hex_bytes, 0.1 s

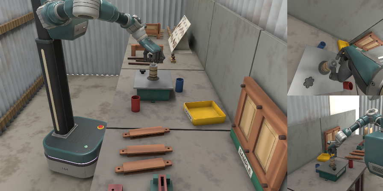R 56 464 1175, 1 100 0, 93 -1 -37, 17, tips 17 24 106, 17 69 107, 6 44 75, -10 40 66, -22 39 60. Base. Camera 634, 1 48 87, 100 -1 0

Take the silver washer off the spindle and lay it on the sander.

800800819800800800D2A800800800800800800800800800800800800800800800800800800
